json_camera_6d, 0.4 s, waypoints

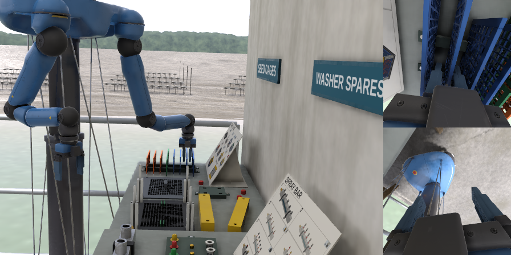R -469 179 1575, -4 98 17, -55 12 -83, 94. L -27 180 2313, -4 99 17, -100 -4 -2, 22. Base. Camera 1459, 4 -98 -17
{"right": {"position": [-0.469, 0.179, 1.575], "rotation": [0.836, 0.124, -0.535, -0.548, 0.125, -0.827], "gripper": 0.094}, "left": {"position": [-0.027, 0.180, 2.313], "rotation": [0.018, 0.168, -0.986, -0.999, -0.035, -0.025], "gripper": 0.022}, "base": [0.000, 0.000, 0.000]}

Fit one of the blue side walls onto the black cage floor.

{"right": {"position": [-0.469, 0.179, 1.575], "rotation": [0.836, 0.124, -0.535, -0.548, 0.125, -0.827], "gripper": 0.094}, "left": {"position": [-0.026, 0.183, 2.310], "rotation": [0.018, 0.168, -0.986, -0.999, -0.033, -0.024], "gripper": 0.022}, "base": [0.000, 0.000, 0.000]}
